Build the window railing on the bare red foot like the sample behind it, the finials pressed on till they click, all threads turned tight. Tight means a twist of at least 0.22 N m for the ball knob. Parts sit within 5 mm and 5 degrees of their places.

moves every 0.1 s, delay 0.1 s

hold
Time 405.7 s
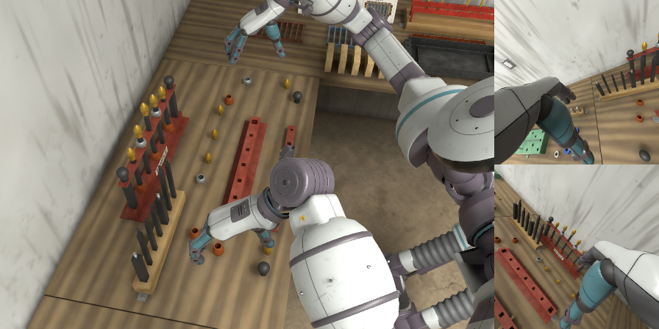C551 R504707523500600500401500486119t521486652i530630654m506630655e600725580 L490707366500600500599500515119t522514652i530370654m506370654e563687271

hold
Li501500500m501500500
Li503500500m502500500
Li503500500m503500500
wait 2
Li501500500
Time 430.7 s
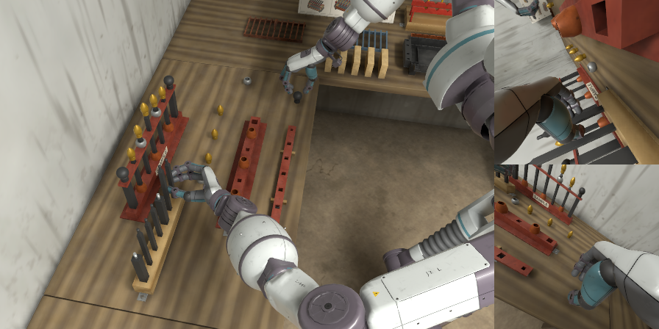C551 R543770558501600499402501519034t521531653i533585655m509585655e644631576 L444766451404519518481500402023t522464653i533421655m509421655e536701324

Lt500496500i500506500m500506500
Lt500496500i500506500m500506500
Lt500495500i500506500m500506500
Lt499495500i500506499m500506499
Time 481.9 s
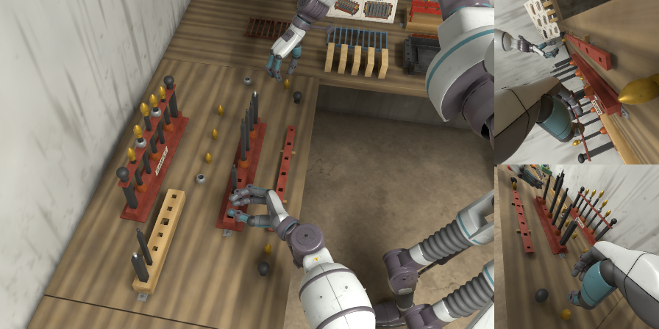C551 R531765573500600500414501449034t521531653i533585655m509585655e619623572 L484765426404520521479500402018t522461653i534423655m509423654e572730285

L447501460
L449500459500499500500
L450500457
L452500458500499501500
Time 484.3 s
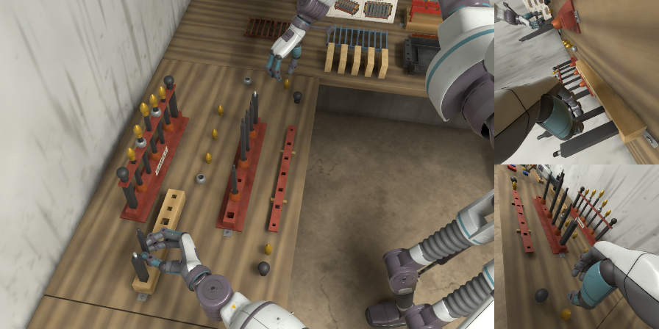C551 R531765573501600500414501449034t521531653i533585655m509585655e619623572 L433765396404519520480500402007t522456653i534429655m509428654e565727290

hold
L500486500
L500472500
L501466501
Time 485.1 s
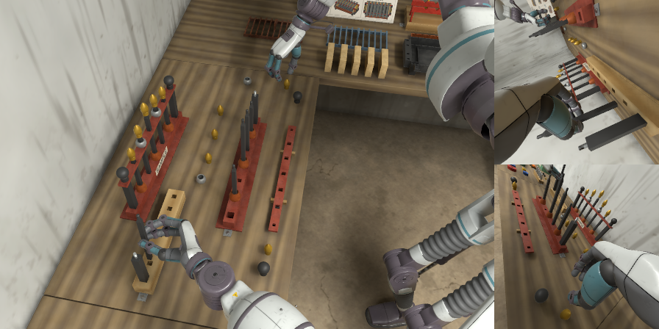C551 R531765573501600500414501449034t521531653i533585655m509585655e619623572 L437751401404520520480500402007t522456653i533429655m509429654e561713286

L536484548500501500500
L539484552
L539484551
L539484550501501499500e481483517
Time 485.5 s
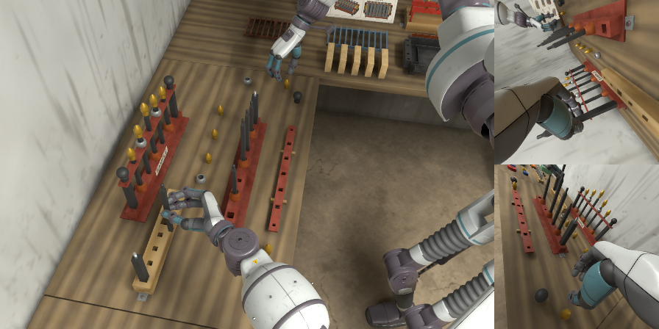C551 R531765573501600500414501449034t521531653i533585655m509585655e619623572 L452744421404519520480500402007t522456653i533429655m509429654e555707290

L539483550e480484521
L540483550
L542484549500501500500
L543490548
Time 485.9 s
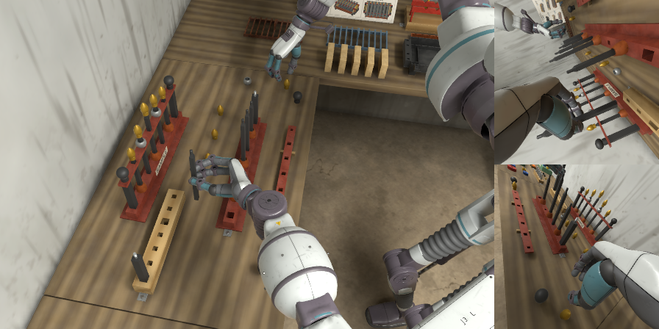C551 R531765573501600500414501449034t521531653i533585655m509585655e619622572 L467738439404520521479501402007t522456653i533429655m509429654e548703297

L543498546e484505532
L540510541500501500500e488515531
L535521534e495525527
L527534525e502535522
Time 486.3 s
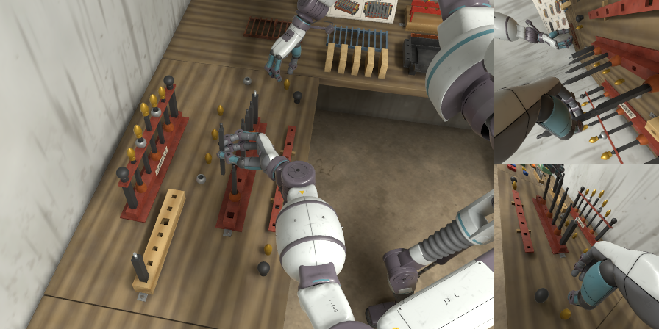C551 R531765573501600500414501449034t521531653i533585655m509585655e619623572 L486739460404520522478501402007t522456653i533429655m509429654e542708313

L519538517501501500500e507537516
L510537509
L504526504
L500514501
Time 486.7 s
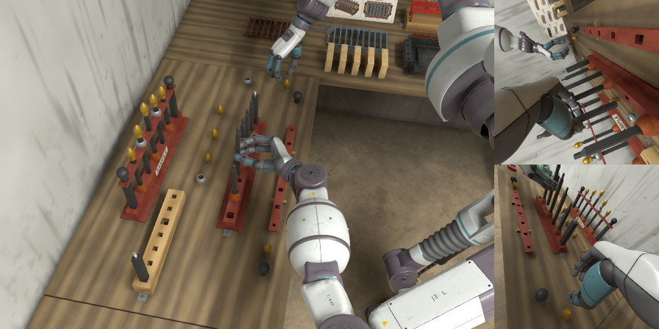C551 R531765573501600500414501449034t521531653i533585655m509585655e619623572 L493752467405520523477502403007t522456653i533429655m509429654e544720317

hold
hold
hold
Lt500486496i499509497
L501500499499500499500
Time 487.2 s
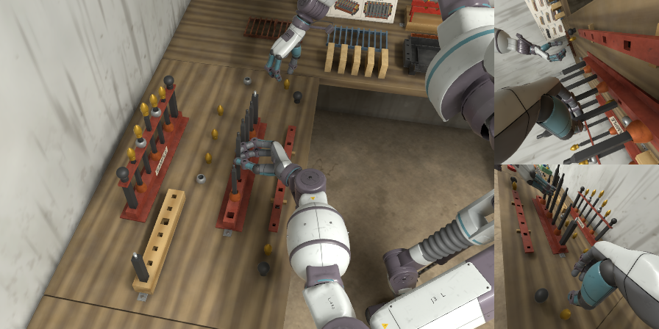C551 R531765573501600500414501449034t521531653i533585655m509585655e619623572 L493756467405520523477502403007t522456653i533429655m509429654e545723318

L501502499499499498500
L501503499
L501505500
L500505500
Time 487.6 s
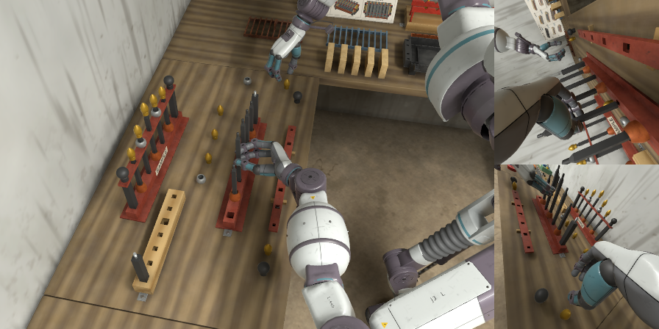C551 R531765573501600500414501449034t521531653i533585655m509585655e619623572 L493757467405522522478501402007t521456653i534430655m509429654e545723318

L500506500
L500506500
L500508500
L499498500t504485495
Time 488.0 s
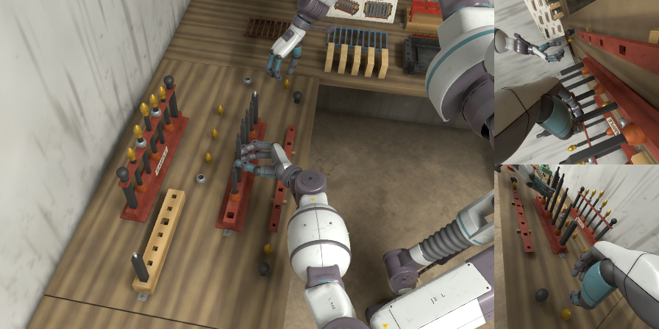C551 R531765573500600500414501449034t521531653i533585655m509585655e619623572 L494758467405521522478501403007t518456653i534430655m509428654e546724318

L499497499
hold
hold
hold
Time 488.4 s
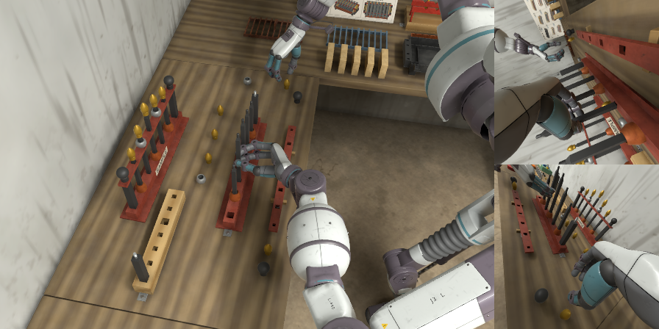C551 R531765573501600500414501449034t521531653i533585655m509585655e619623572 L493758467405522522478501402007t519456653i534430655m509429654e546724318

hold
L500495500
L500491500t505485496
L500492500
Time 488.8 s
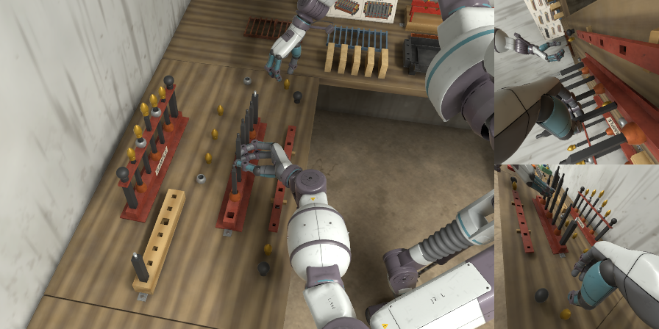C551 R531765573501600500414501449034t521531653i533585655m509585655e619623572 L493757467405522522478501402007t519456653i534430655m509429654e545722318

hold
hold
hold
hold
L501501501
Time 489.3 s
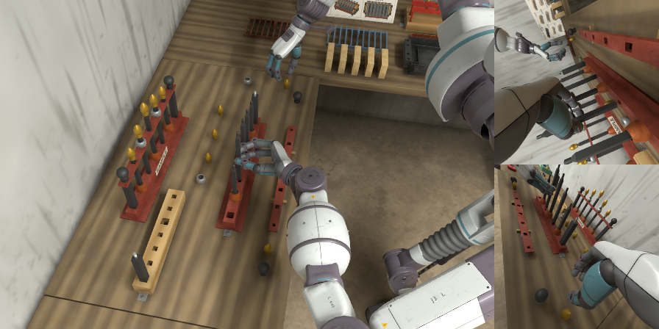C551 R531765573501600500414501449034t521531653i533585655m509585655e619623572 L493756467405522522478501402007t521456653i534429655m509429654e545722318

L501503501
L501505500
L500505500
L500505500
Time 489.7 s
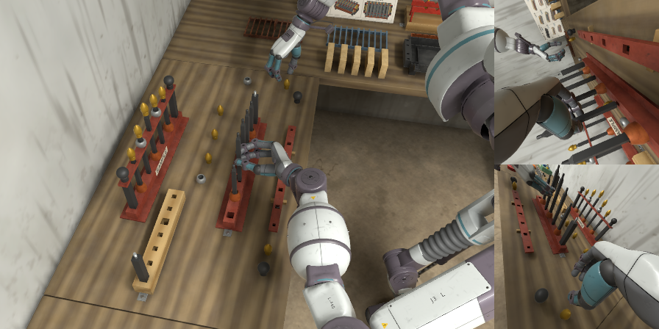C551 R531765573501600500414501449034t521531653i533585655m509585655e619623572 L494758467405522522478501402007t521456653i534429655m509429654e546724318

L500505500
L500505499
L500505499t505485495i498509496
L500505500
